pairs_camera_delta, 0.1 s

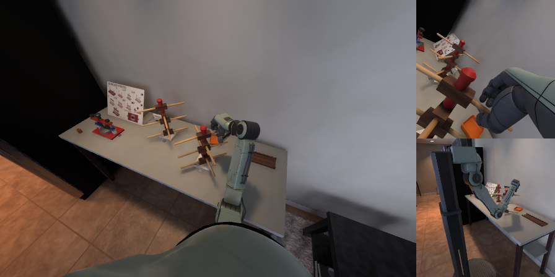R 46 -40 768, -19 41 89, -35 -88 33, 23, tips 19 35 149, 30 78 150, 9 77 150, -13 50 74. Base. Head 23 46. Camera 798, 0 -70 -72

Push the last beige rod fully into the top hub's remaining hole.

position x=+9 y=-10 z=-15 grip=+1 thumb thumb_x=+0 thumb_y=-1 thumb_z=+0 index index_x=+0 index_y=+0 index_z=+0 middle middle_x=+0 middle_y=+1 middle_z=+0 ring ring_x=+0 ring_y=-1 ring_z=+4 | base forward=+0 left=+0 turn_left=+0.0
